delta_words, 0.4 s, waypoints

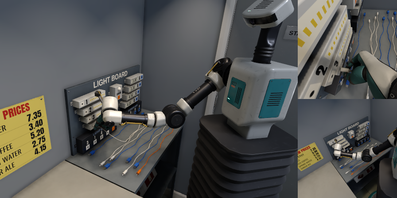R -250 556 914, -66 75 -1, 42 38 83, 0, tips 13 42 123, 16 55 125, 6 43 69, -10 40 61, -21 40 55. Base. Camera 701, 2 38 93, 100 -6 0

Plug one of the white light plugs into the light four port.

R right 9 up 3 near 1 tipaway 0 open 11t502488501i498510500m500500503r500500506l500499505 B500500500
